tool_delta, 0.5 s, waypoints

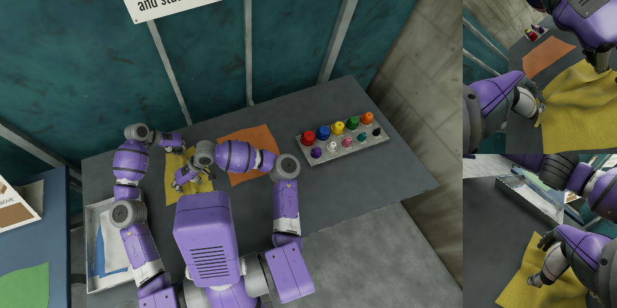R -242 941 356, 0 100 0, -95 0 -30, 66, tips 15 6 124, 24 87 125, 6 88 125, -10 40 66. L -300 931 508, 0 100 0, -95 0 -30, 0, tips 18 -45 121, 23 -59 124, 3 -46 123, -10 -43 56. Base. Camera 989, -7 88 47, 100 8 0

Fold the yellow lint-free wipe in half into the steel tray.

R499489518501499500502t500499500i500501500m500501500r500500500 L500500524501500500500t499487494i499506498m502506496r500501500 B500500500
